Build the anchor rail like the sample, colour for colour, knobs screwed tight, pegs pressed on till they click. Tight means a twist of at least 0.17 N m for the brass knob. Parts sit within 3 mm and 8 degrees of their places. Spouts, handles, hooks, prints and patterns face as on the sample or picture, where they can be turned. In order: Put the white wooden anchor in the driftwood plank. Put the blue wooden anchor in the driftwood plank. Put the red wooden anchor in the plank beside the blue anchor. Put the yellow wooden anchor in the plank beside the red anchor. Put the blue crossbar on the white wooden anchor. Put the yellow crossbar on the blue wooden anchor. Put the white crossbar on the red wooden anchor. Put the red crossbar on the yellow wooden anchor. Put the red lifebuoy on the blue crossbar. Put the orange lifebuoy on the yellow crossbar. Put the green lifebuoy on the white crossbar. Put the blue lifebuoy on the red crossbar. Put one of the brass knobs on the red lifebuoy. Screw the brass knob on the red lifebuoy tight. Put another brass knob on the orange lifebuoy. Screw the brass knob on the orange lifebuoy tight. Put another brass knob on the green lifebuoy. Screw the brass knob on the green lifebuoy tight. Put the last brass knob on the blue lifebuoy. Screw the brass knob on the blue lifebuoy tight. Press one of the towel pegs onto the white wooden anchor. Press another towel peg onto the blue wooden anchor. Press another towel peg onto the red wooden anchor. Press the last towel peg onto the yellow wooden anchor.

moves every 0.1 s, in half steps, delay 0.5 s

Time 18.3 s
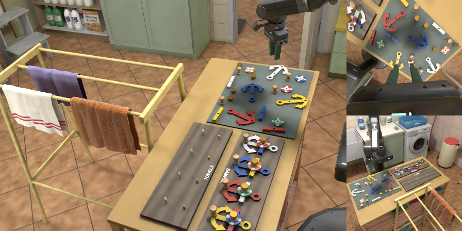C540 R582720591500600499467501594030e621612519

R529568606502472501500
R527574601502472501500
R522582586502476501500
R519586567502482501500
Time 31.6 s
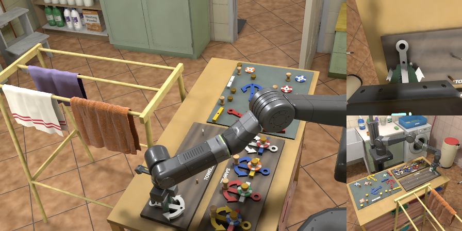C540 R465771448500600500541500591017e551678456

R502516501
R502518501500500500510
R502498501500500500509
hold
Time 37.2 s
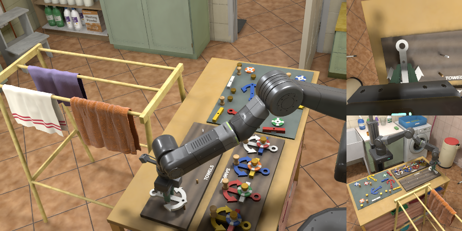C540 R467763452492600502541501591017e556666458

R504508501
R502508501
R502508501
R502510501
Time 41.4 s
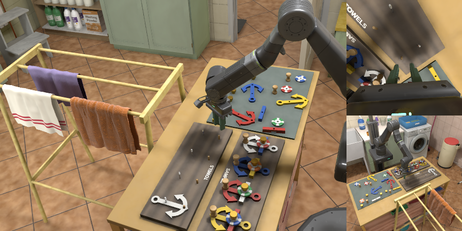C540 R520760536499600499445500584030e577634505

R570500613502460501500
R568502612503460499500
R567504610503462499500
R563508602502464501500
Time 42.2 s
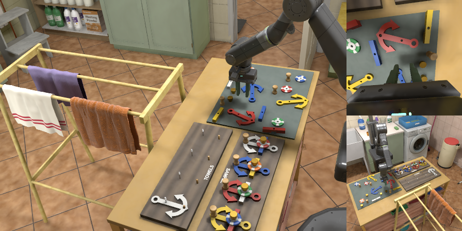C540 R550761585500600499408500539030e589636534

R503512499
hold
hold
R501498498
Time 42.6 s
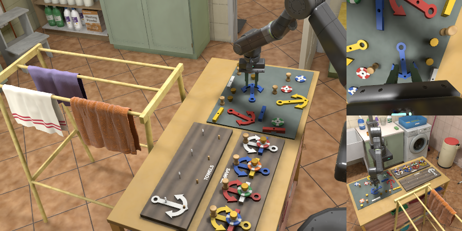C540 R561765604500600499402500518030e594641546

hold
hold
hold
R500498496
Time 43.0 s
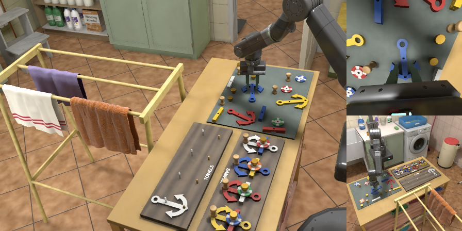C540 R562768605500600500401500517030e593644548

R500498494
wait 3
R501506498
R501516498
R501524498
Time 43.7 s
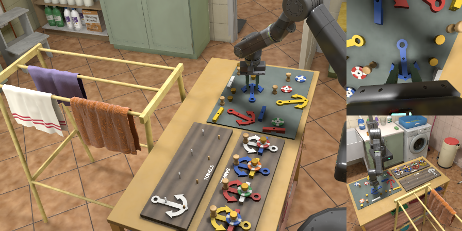C540 R562768605500600500401500517030e593644548

R501526498
R501522496
R501516496
R501508498
hold
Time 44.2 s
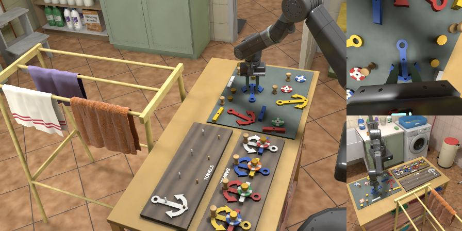C540 R562771605500600500401500517030e592645548

hold
R501498496500500500480
hold
R501498498
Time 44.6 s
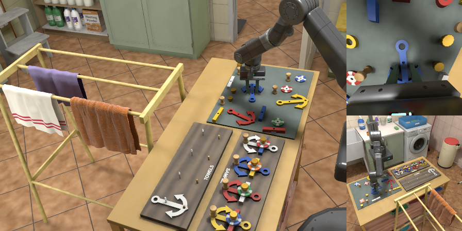C540 R562776605500600500401500517030e591647550

hold
hold
hold
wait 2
R501482498
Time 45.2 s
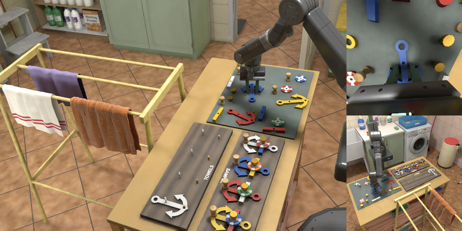C540 R562776605500600500401500517024e591648550

R501462498
R501438496
R501424492
R487428473500510500500
R470446450500520500500
R450466420500532500500
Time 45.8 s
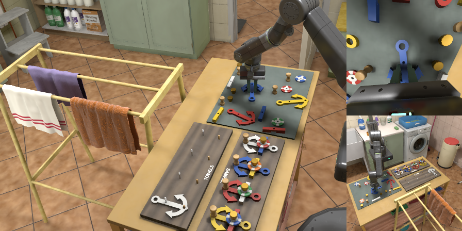C540 R562773605500600500401500517016e591647550

R438480401500540500500
R432490389500544500500
R431496385500546500500
R429498384499548502500
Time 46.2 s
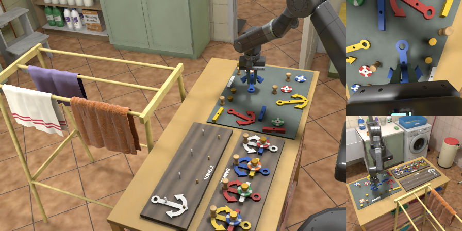C540 R560759602500600500402500522016e595639544

R430498387499548502500
R430498387500546500500
R430500387500546500500
R430500387499546502500
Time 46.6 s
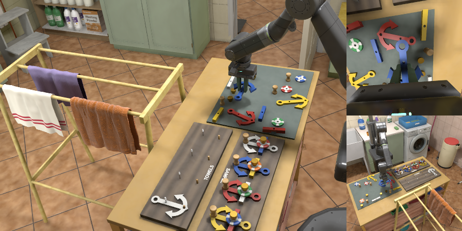C540 R546756581500600500413500549017e590633531

R432498388497546501500
R430498387497548501500
R430498387499548502500
R430498387500546500500
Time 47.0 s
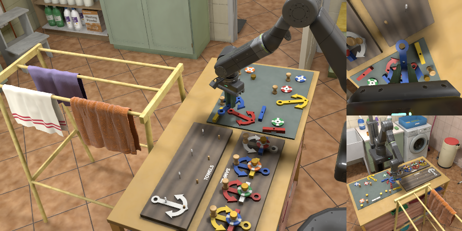C540 R530755556500600501435500576016e583632517

R432498389500546500500
R432498389499548502500
R432500389499548502500
R432498389497546501500
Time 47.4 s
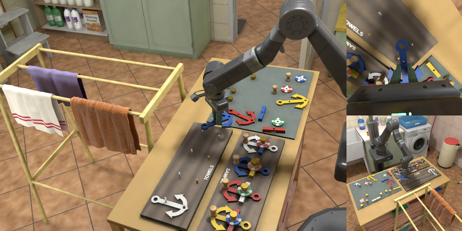C540 R514756532500600500466500594016e577634504

R433500390497546501500
R437506398499542502500
R445514410500538500500
R465524441500526500500
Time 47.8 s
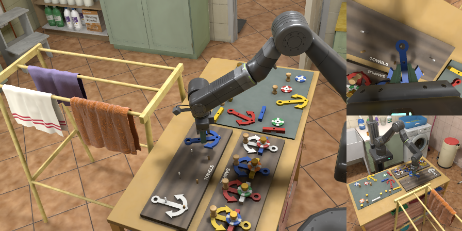C540 R499755508500600501500499600016e570639490

R484530470499514502500
R495522491
R501512498
R502504501
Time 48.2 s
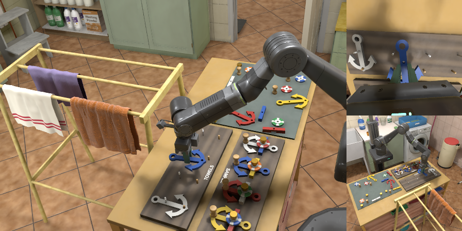C540 R484757485500600501532499595016e563648478

hold
hold
hold
hold
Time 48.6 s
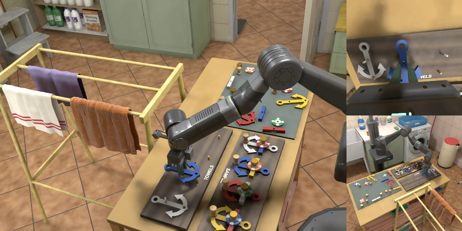C540 R479762479500600500541500591016e559655473

R505498504
R504498506
hold
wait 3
R504500501
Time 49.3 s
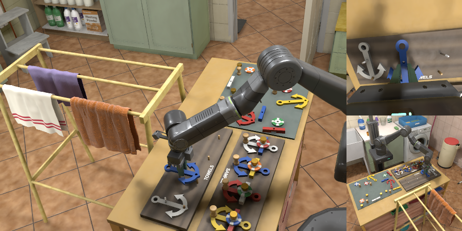C540 R480763479500600500541500591016e559655473

R504502501
R502506501
R502508501
R502508501
R504508501
R504508501
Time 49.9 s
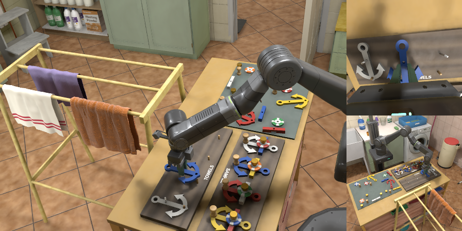C540 R480763480500600500541500591016e559655473

R502508501
R502506501
R502506501
R502508501
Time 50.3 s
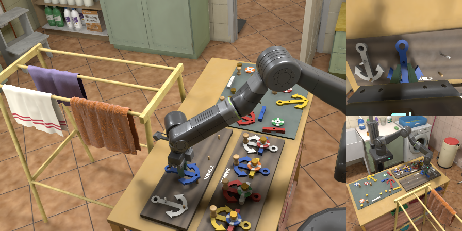C540 R480765480500600500541500591016e558656473

R502508501
R502508501
R504508501
R504508501
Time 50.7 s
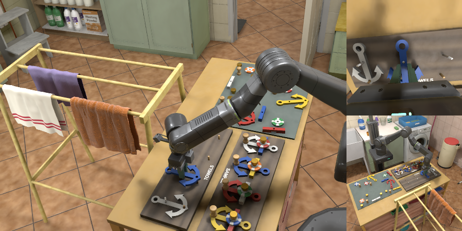C540 R480767480500600500541500591016e557657473

R504508501
R502508501
R502508501
R502508501
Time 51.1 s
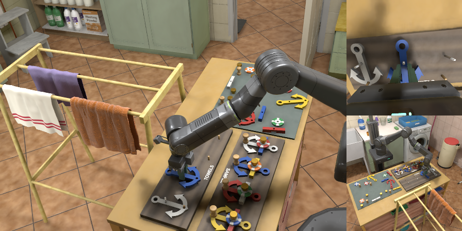C540 R480769480500600500541500591016e557658473

R502506501498500499510
R502502501498500499509
R502498501500500500500
hold
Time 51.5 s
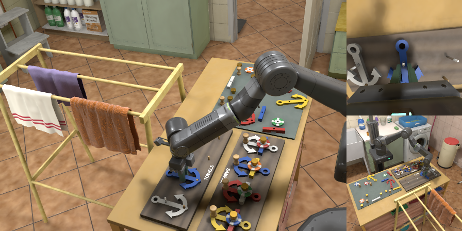C540 R480772480500600500541500591016e556660473

hold
hold
hold
hold
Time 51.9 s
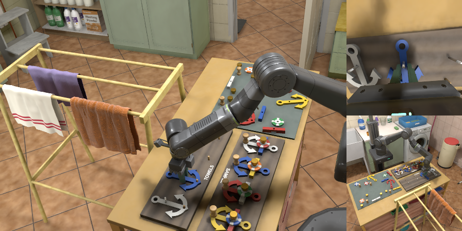C540 R480773480500600500541500591020e555661473

R504482501
R504464501
R504446501
R506438507500500500504
R520446525500502500500
R539462549500506500500
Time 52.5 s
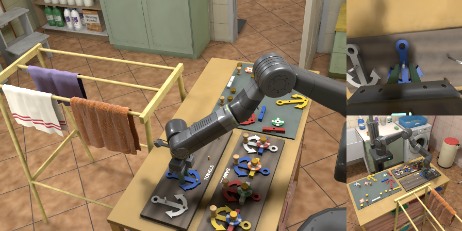C540 R480773480500600500541500591025e555661473

R558480576500510500500
R572492597500510500500
R580498604500512500500
R581500605500512500500
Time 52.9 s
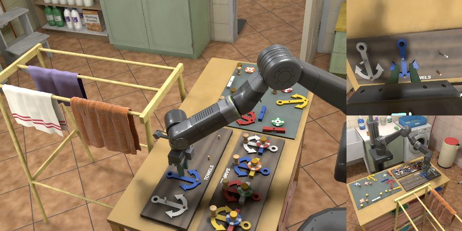C540 R480762481500600500541500591025e559655474

R581502605500512500500
R579502606500512500500
R579502606500512500500
R580504604501512498500
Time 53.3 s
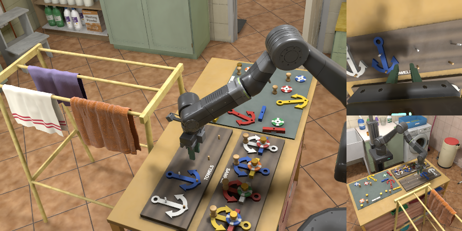C540 R493758498500600500547500588029e565645482

R580504604501512498500
R580502604502512501500
R580502604502512501500
R578504602501510498500
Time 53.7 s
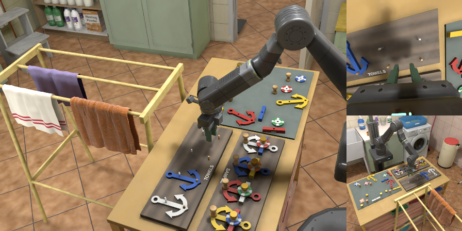C540 R511759520499600499555501584029e572637494

R572512595501510498500
R562518582500510500500
R543526554
R523530528503502499500
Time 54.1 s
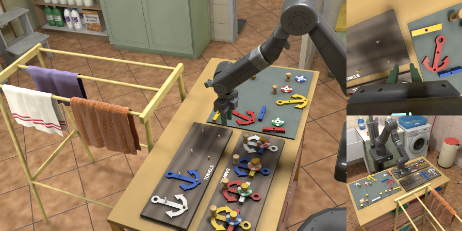C540 R528760543499600500562501578029e579633507

R507524509503502499500
R502514501
hold
hold
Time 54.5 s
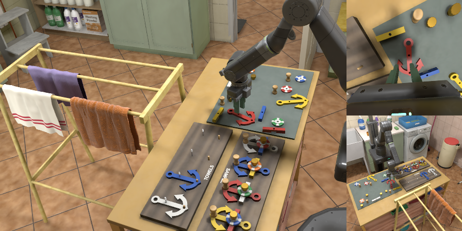C540 R543763562500600499568501574029e584632520

hold
hold
hold
R501498496
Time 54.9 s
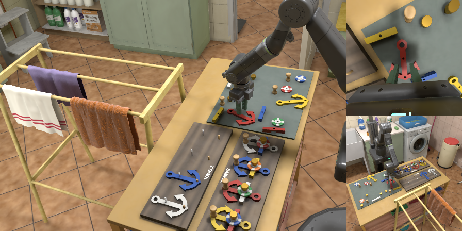C540 R544768564500600500568500573029e583635523

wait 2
R501500498
hold
R501500498
R501506498
R501516498
R503524499
R503528499
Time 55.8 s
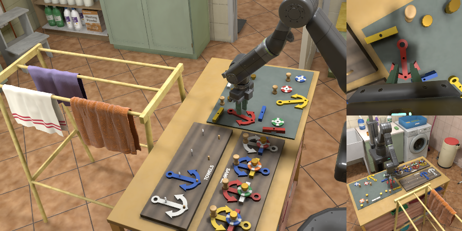C540 R544768563500600500569500573029e583635523

R503524499
R500518500
hold
hold
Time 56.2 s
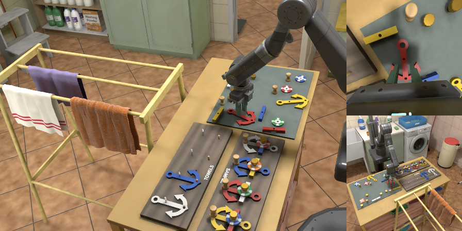C540 R544771563500600500569500573029e582636524

R503498499
R503498499500500500480
hold
hold
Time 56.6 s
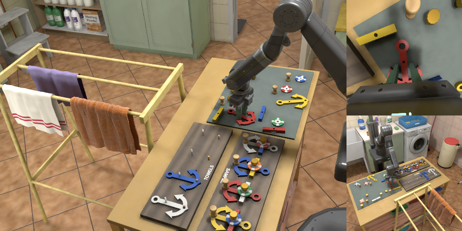C540 R544776563500600500568500573029e579640525

hold
hold
hold
hold
hold
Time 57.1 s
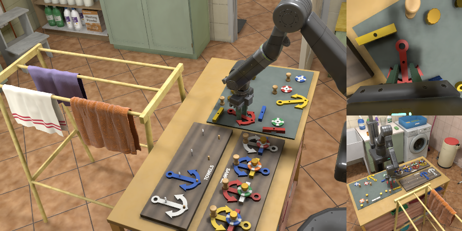C540 R544776563500600500568500573029e579640525

R501484498
R501466498
R498442493
R491426486500498500500
R473426466500494500500
R451440444500490500500
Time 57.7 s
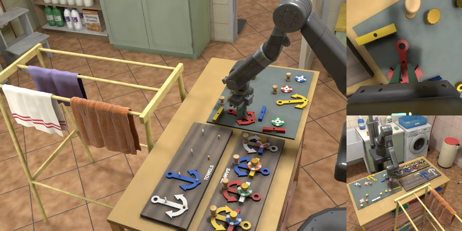C540 R544775563500600500568500573016e579640525

R433462424500488500500
R425482413500486500500
R421494407500484500500
R419498406499484502500
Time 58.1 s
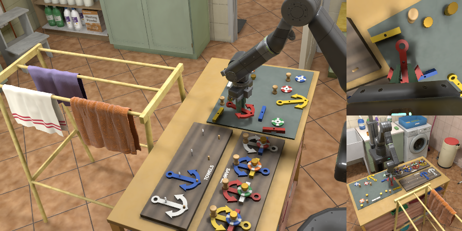C540 R542762561500600500568500574016e584633521

R420498409499484502500
R420498409499484502500
R420500409498484499500
R420502409498484499500
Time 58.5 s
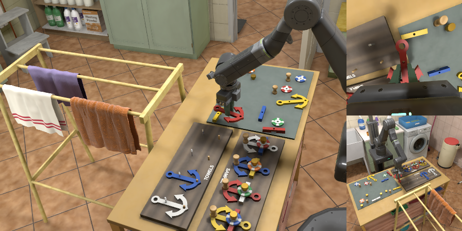C540 R527756545501600501560499580016e582631510

R427508418499486502500
R440514429499488502500
R462522455
R481528477499496502500
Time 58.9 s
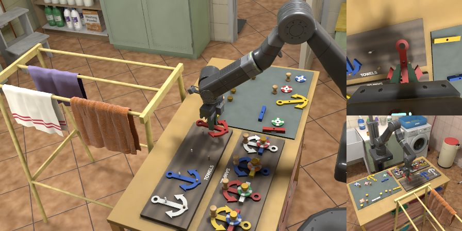C540 R509755525500600500550500587016e575635499

R496524494
R501514498
hold
R504500501
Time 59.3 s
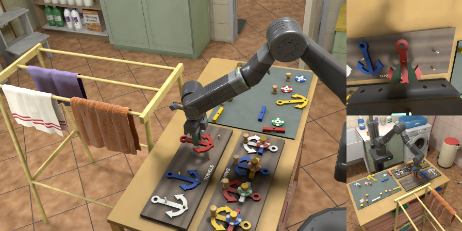C540 R494758509500600500541500591016e566643490

hold
hold
hold
hold
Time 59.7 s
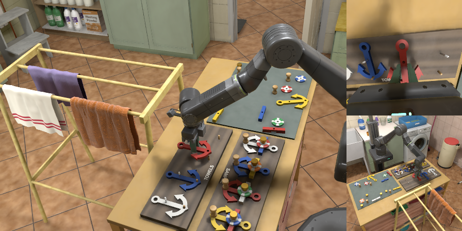C540 R492763507500600500541500591016e563647488

hold
R503498503
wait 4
R502500501
R502502501
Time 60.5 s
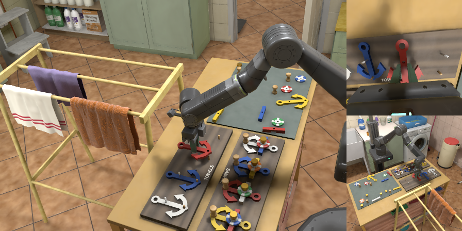C540 R492763507500600500541500591016e563647489

R502506501
R504508501
R504508501
R502508501
R502508501
R502508501
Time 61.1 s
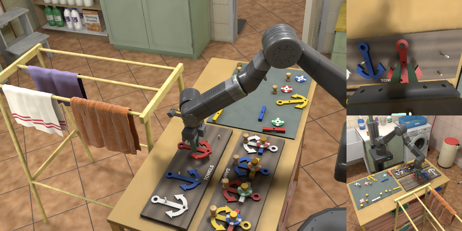C540 R492763507500600500541500591016e563647489

R502508501
R502508501
R503508499
R504508500
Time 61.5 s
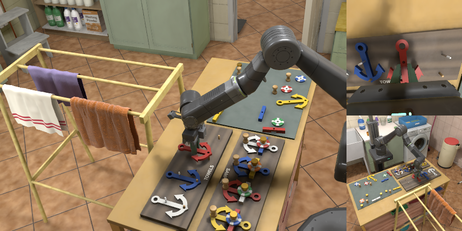C540 R492766507500600500541500591016e562648489

R504508501
R502508501
R502508501
R502508501
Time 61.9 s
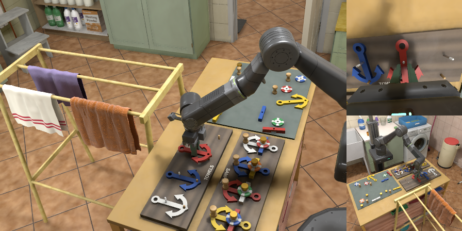C540 R492768507500600500541500591016e561650489

R502508501
R502508501
R502508501
R502506501500500500510
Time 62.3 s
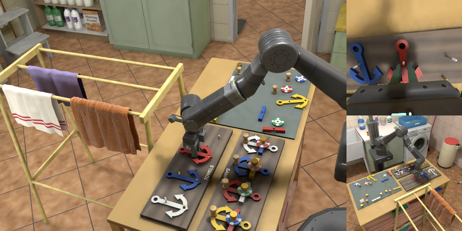C540 R492770507500600500541500591016e561651489

R502502501500500500509
hold
hold
hold
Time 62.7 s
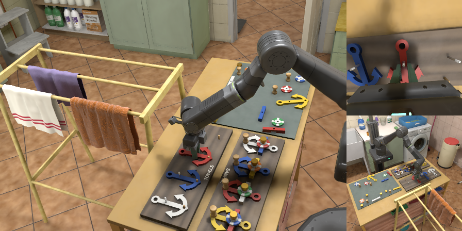C540 R492772507500600500541500591016e560652489

hold
hold
hold
R504482501
